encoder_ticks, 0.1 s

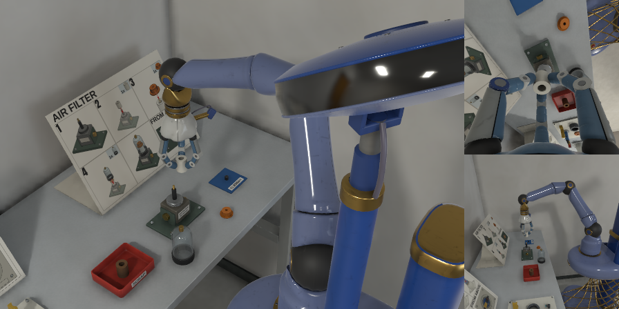R joints 56 35 59 90 -31 73 -119, 520 -128 176, -1 1 -100, -61 80 1, 23, tips 0 -19 146, 18 10 145, -17 9 146. Torso joints 459. Base. Camera -275 736 1138, 46 -63 -63, -81 -59 0
2684,2451,2722,3070,1697,2881,691,23,0,-19,146,18,10,145,-17,9,146,459,0,0,2048

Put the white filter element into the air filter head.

2660,2464,2727,3106,1681,2847,742,9,0,-13,143,9,5,141,-7,4,141,460,0,0,2048
